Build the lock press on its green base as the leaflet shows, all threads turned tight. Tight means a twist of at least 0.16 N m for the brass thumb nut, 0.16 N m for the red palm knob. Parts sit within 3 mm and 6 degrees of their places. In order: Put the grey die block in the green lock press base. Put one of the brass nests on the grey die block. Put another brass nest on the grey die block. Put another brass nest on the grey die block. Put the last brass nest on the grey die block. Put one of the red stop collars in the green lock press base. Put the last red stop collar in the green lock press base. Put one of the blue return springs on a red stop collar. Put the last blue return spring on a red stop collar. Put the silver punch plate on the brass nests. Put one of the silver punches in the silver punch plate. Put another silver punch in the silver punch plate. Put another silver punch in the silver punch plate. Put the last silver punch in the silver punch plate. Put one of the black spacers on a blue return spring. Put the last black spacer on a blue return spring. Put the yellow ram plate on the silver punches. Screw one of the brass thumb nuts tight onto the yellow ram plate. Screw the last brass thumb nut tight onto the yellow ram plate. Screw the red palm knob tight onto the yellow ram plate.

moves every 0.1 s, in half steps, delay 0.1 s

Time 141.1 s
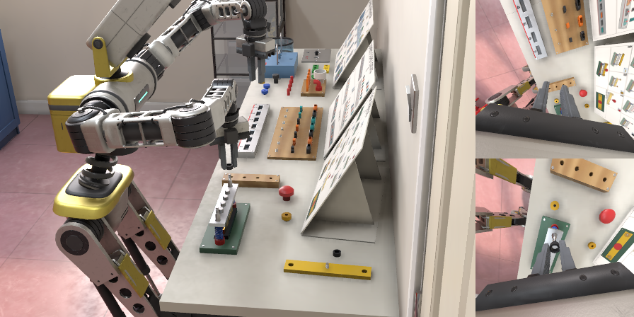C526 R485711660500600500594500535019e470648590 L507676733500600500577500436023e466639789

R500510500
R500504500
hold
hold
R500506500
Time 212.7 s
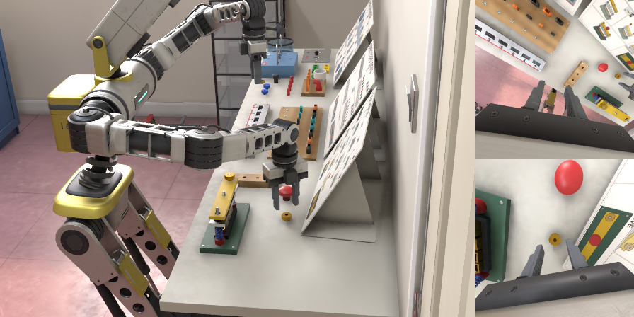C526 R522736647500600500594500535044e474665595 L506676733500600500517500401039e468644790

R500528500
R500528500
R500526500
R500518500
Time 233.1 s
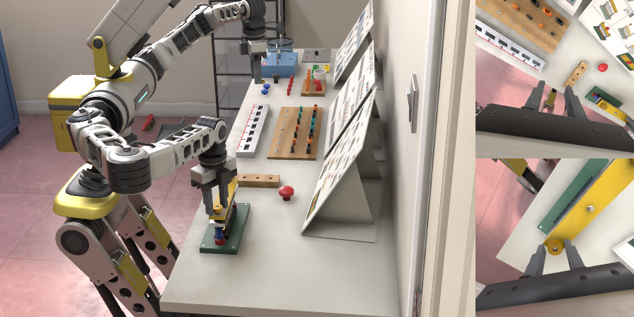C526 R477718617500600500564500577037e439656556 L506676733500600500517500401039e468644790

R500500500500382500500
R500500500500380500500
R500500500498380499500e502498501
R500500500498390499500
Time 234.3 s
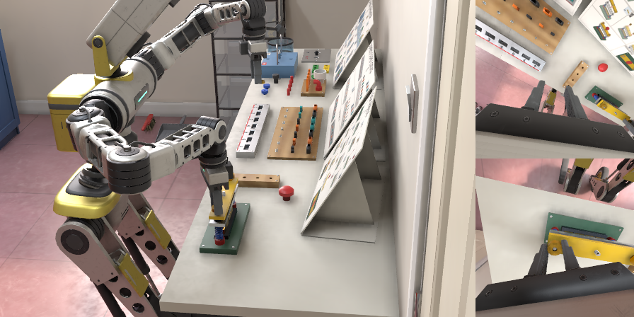C526 R477718617500600500486500599027e439656556 L506676733500600500517500401039e468644790

R500500500500618500500e500496500
R500500500500620500500
R500500500500620500500
R500500500500620500500e500496500
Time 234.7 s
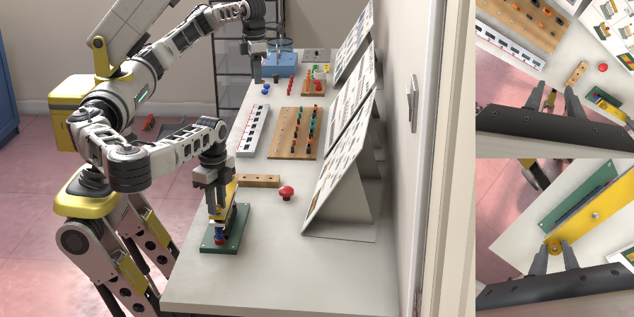C526 R477718617500600500568500573027e439655556 L506676733500600500517500401039e468644790

R501500498500618500500
R499500497500618500500
R499500497500620500500
R498500499500620500500e500496500
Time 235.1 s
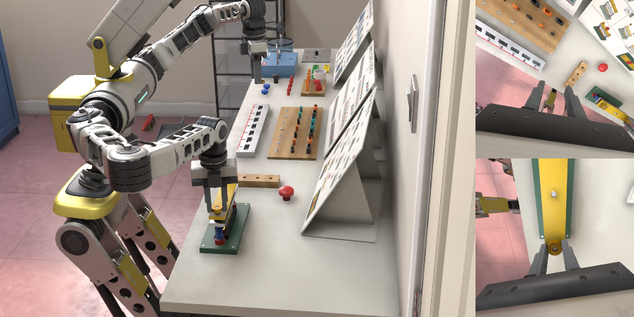C526 R477718617500600500600500493027e439655556 L506676733500600500517500401039e468644790

R498500499500620500500
R498500499500620500500
R498500499500620500500e498496499
R498500499500618500500
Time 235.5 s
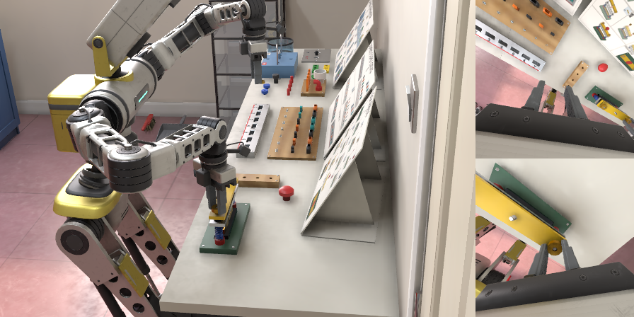C526 R478718617500600500556500417027e439655556 L506676733500600500517500401039e468644790

R498500499500618500500
R498500499500620500500
R498500499500620500500e497496497
R498500499500618500500
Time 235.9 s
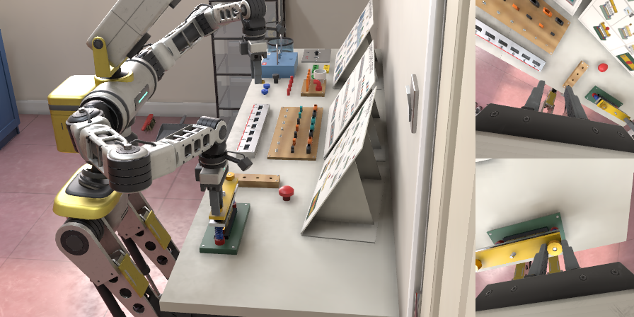C526 R478718617500600500471500404027e439655556 L506676733500600500517500401039e468644790

R498500499500618500500
R497500501502614501500
R497500501502586501500e498498499
R497500501500556500500
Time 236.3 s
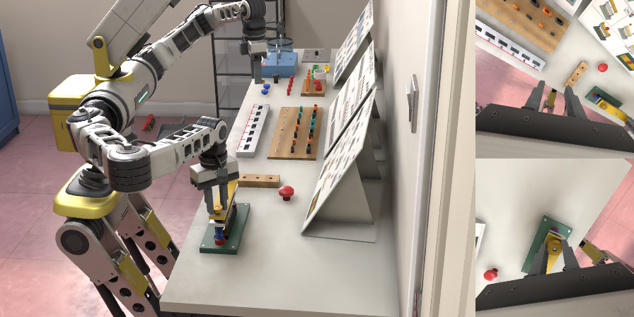C526 R477718617500600500409500459027e439655556 L506676733500600500517500401039e468644790

R497500501500542500500
R497500501500540500500
R497500501500540500500
R497500501502528501510
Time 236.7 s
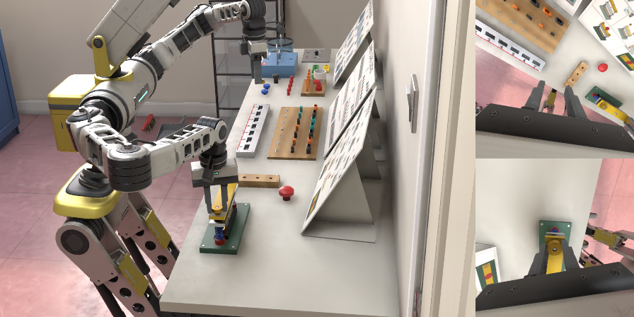C526 R477718617500600500400500491027e439655556 L506676733500600500517500401039e468644790

R499500502502472501500
R500500500500414500500e500498500
R500500500500386500500
R500500500500380500500
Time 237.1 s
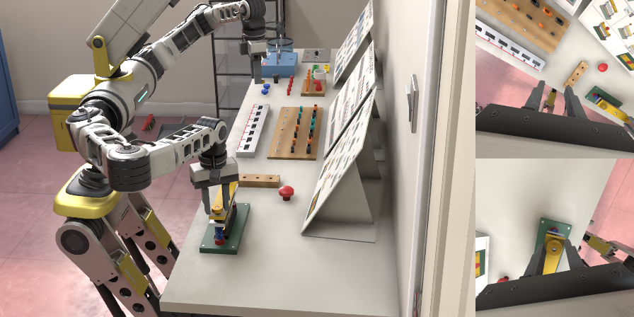C526 R477718617500600500409500459037e439655556 L506676733500600500517500401039e468644790

R500500500500380500500e500496500
R500500500500382500500
R500500500501382498500
R500500500501380498500
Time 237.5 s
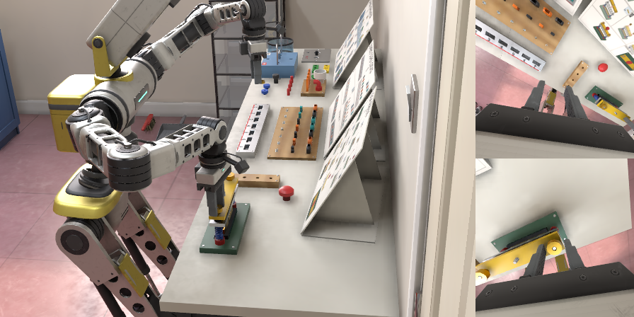C526 R477718617500600500475500403037e439654556 L506676733500600500517500401039e468644790

R500500500500380500500e500498500
R500500500500382500500
R502500501500382500500
R500500500500380500500
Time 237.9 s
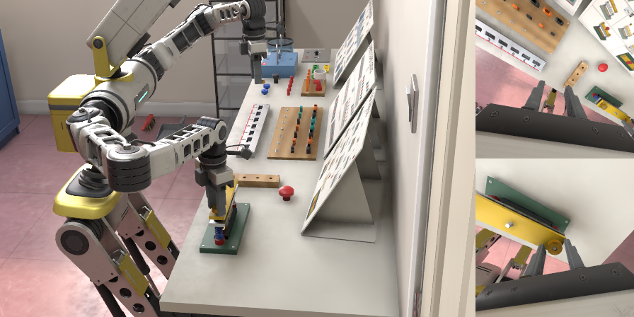C526 R477718617500600500560500420037e439655556 L506676733500600500517500401039e468644790

R500500500500380500500e500496500
R500500500500382500500
R500500500500382500500
R500500500500380500500
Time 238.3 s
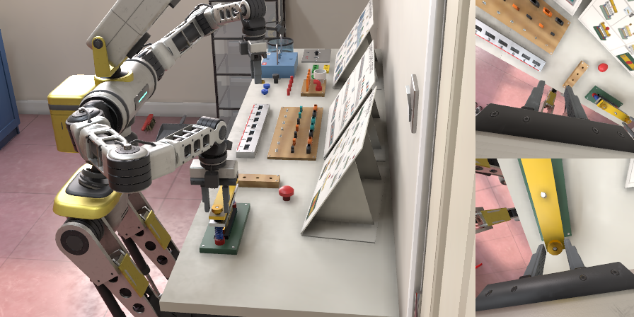C526 R477718617500600500600500497037e439655556 L506676733500600500517500401039e468644790

R500500500500380500500e500496500
R500500500500382500500
R500500500500382500500
R500500500500380500500
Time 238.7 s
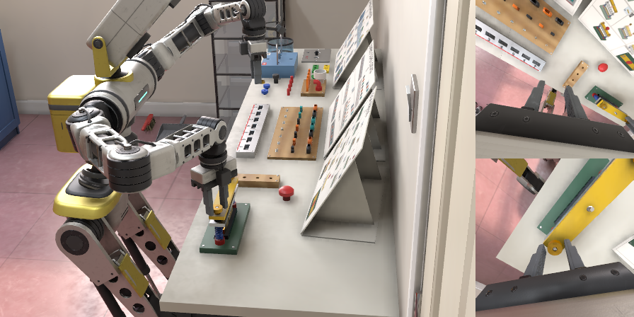C526 R477718617500600500573500569037e439655556 L506676733500600500517500401039e468644790

R500500500500380500500e500496500
R500500500500382500500
R500500500500382500500
R500500500500388500500
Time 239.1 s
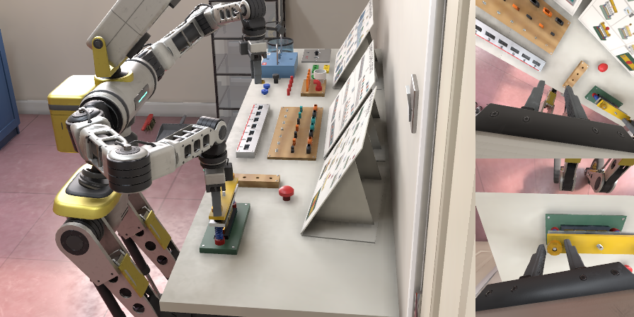C526 R477718617500600500481500598037e439655556 L506676733500600500517500401039e468644790

R501500498500430500500
R500500500500476500500
R500500500
hold
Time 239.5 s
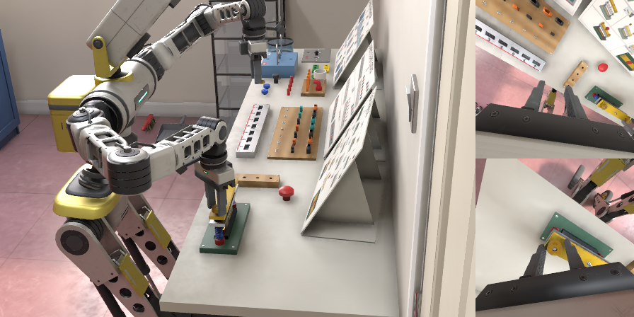C526 R477718617500600500442500581037e439656556 L506676733500600500517500401039e468644790

R500500500500508500463
R500500500500550500500e500494500
R500500500500594500500
R500500500500614500500
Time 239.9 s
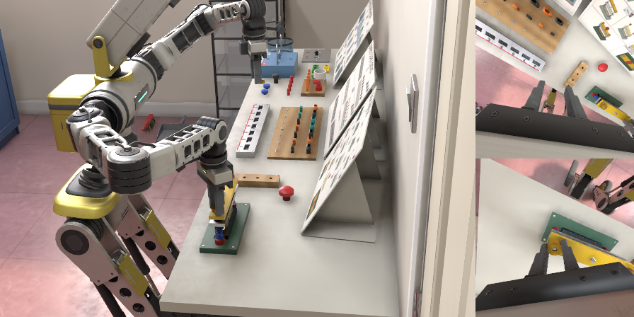C526 R477718617500600500455500590025e439656556 L506676733500600500517500401039e468644790

R500500500500618500500e500496500
R500500500500620500500
R500500500500620500500
R500500500500620500500
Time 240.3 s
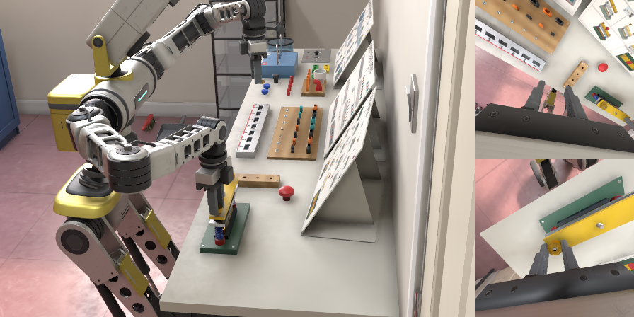C526 R477718617500600500550500586025e439655556 L506676733500600500517500401039e468644790

R498500499500620500500e498498499
R498500499500620500500
R498500499500618500500
R498500499500618500500e500496500
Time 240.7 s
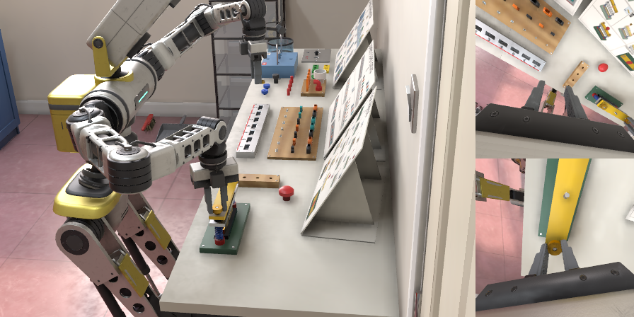C526 R477718617500600500599500515025e439656556 L506676733500600500517500401039e468644790

R498500499500620500500
R498500499500620500500
R498500499500620500500e498494499
R498500499500618500500
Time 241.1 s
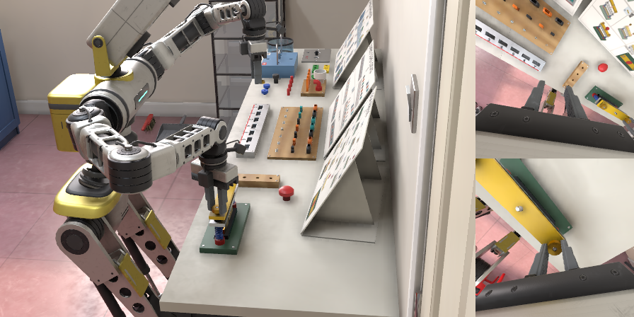C526 R477718617500600500573500432025e439656556 L506676733500600500517500401039e468644790

R498500499500618500500
R498500499500620500500
R498500499500620500500e497498497
R498500499500620500500
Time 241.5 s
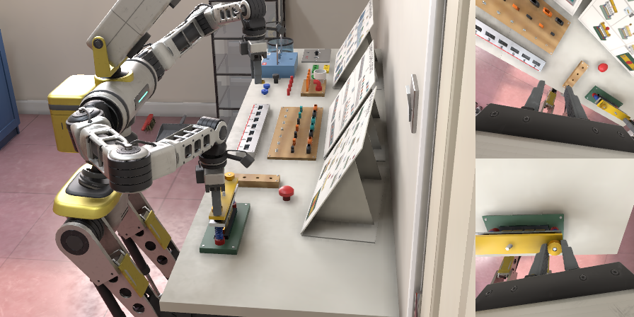C526 R477718617500600500493500400025e439655556 L506676733500600500517500401039e468644790

R498500499500620500500
R498500499500618500500e498496499
R498500499500618500500
R498500499500620500500
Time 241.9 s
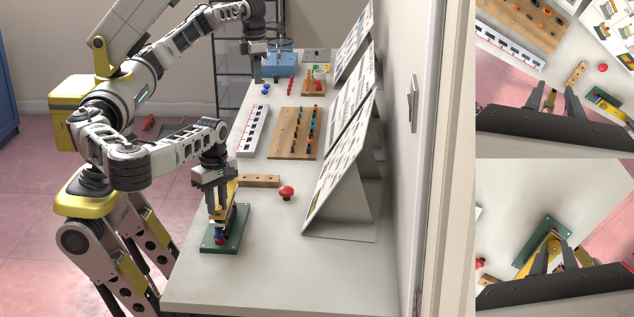C526 R477718617500600500418500443025e439655556 L506676733500600500517500401039e468644790

R498500499500604500512
R498500499500524500500e498496499
R500500500501438498500
R501500503500398500500
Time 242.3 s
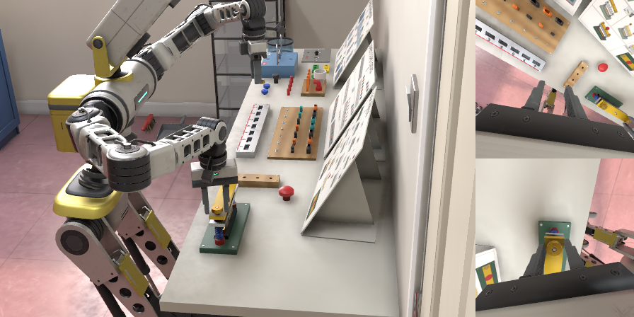C526 R477718616500600500402500481037e439655556 L506676733500600500517500401039e468644790

R500500500500390500500
R500500500500390500500e500496500
R500500500500390500500
R502500501500390500500
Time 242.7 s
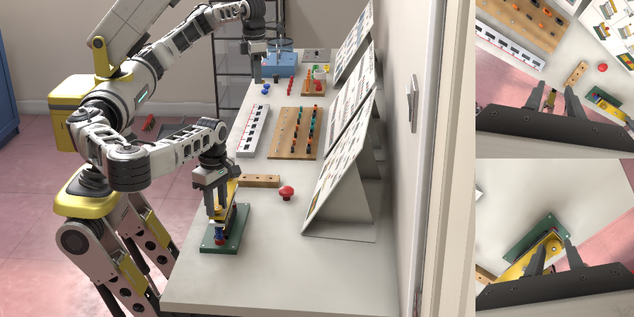C526 R477718617500600500438500421037e439655556 L506676733500600500517500401039e468644790

R500500500500390500500
R500500500500390500500e500500500
R500500500500390500500
R500500500500390500500
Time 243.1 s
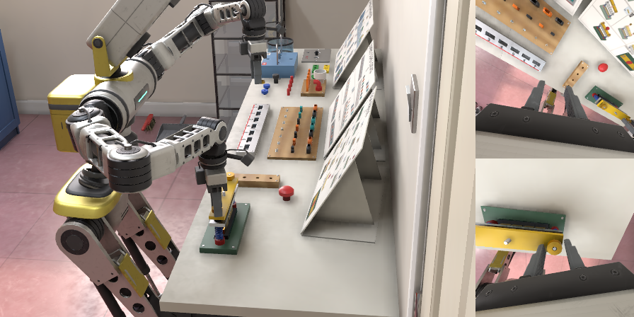C526 R477718617500600500527500404037e439655556 L506676733500600500517500401039e468644790

R500500500500390500500e500498500
R500500500500390500500
R500500500500390500500
R500500500500390500500
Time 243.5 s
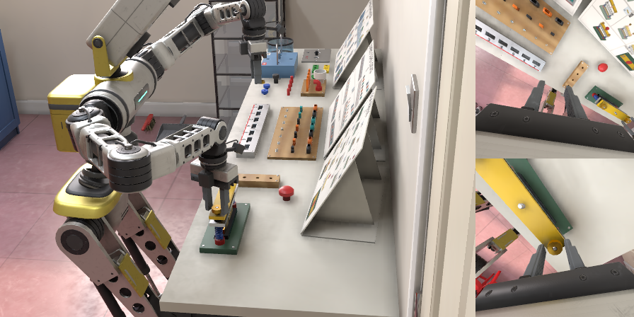C526 R477718617500600500589500455037e439655556 L506676733500600500517500401039e468644790

R500500500500390500500e497496497
R500500500500390500500
R500500500500390500500
R500500500500390500500
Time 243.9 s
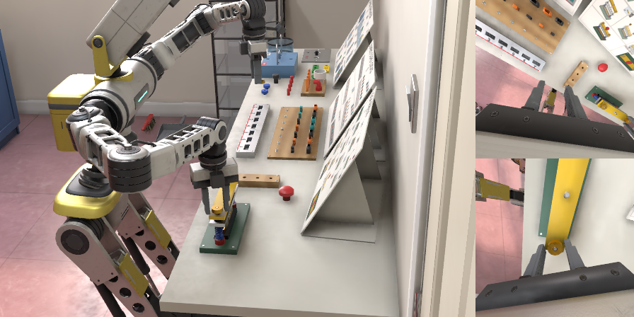C526 R477718617500600500597500525037e439655556 L506676733500600500517500401039e468644790

R500500500500390500500e498496499
R500500500500390500500
R500500500500390500500
R500500500500390500500
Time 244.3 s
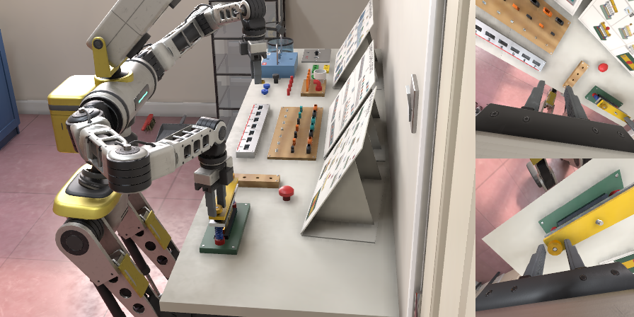C526 R477718617500600500547500588037e439655556 L506676733500600500517500401039e468644790

R500500500500398500500
R500500500500436500500e500494500
R500500500500476500500
hold
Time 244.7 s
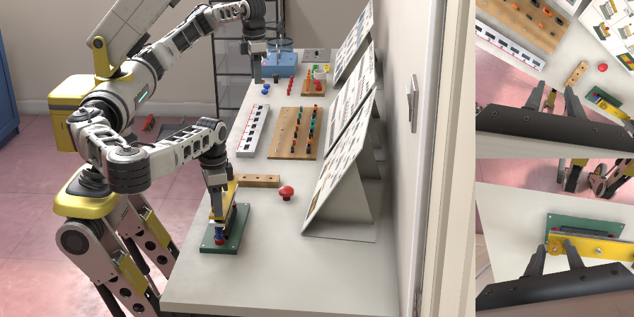C526 R477718617500600501479499598037e438656556 L506676733500600500517500401039e468644790

hold
R500500500500548500463
R500500500500594500500
R500500500500610500500
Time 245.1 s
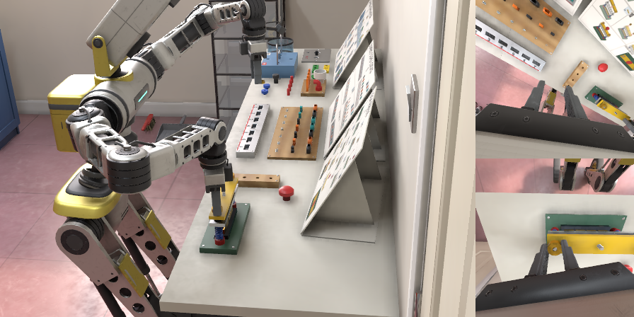C526 R477718617500600500502500600025e439655556 L506676733500600500517500401039e468644790

R500500500500610500500e500496500
R500500500500610500500
R500500500500610500500
R500500500500610500500
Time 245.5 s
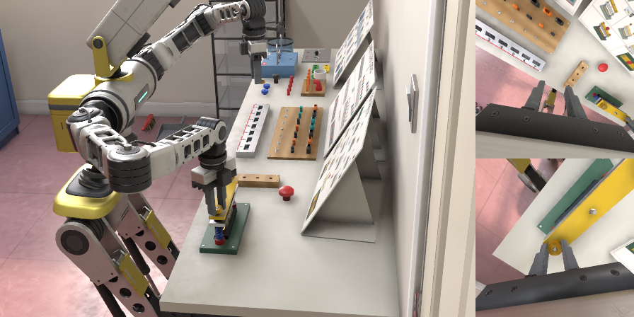C526 R477718617500600500568500573025e439655556 L506676733500600500517500401039e468644790

R499500497502612501500e496498498
R499500497502612501500
R499500497500612500500
R498500499500610500500e500498500
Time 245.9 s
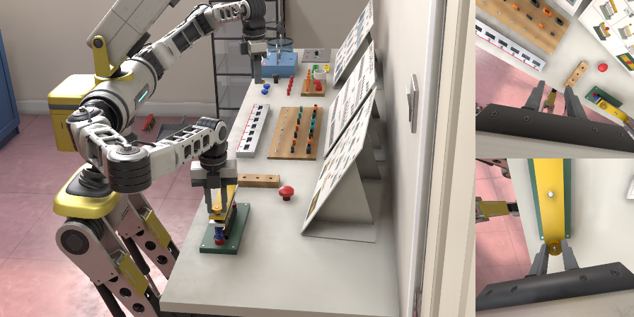C526 R477718617500600500600500499025e439655556 L506676733500600500517500401039e468644790

R498500499500610500500
R498500499500610500500
R498500499502612501500e499496502
R498500499502612501500
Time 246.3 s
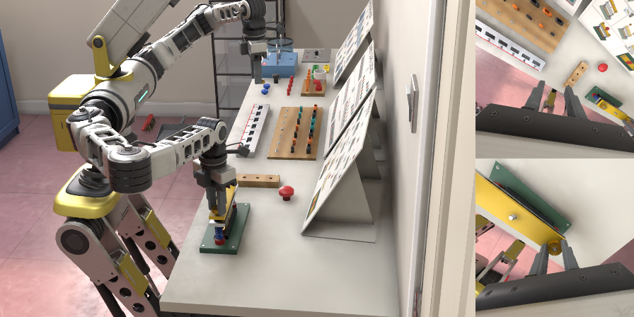C526 R478718617500600500559500419025e439656556 L506676733500600500517500401039e468644790

R498500499502610501500
R498500499502610501500
R498500499502604501500e498498499
R498500499502566501500
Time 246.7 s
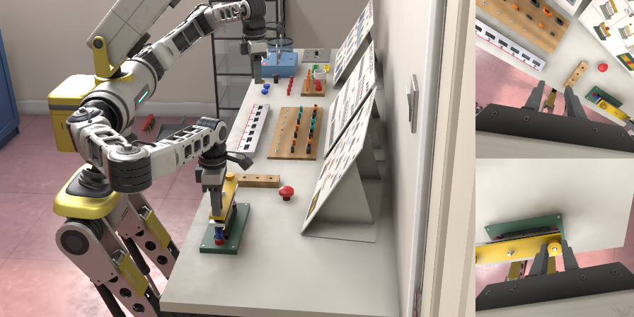C526 R478718617500600500480500402025e439655556 L506676733500600500517500401039e468644790

hold
hold
hold
R498500499500500500512
hold
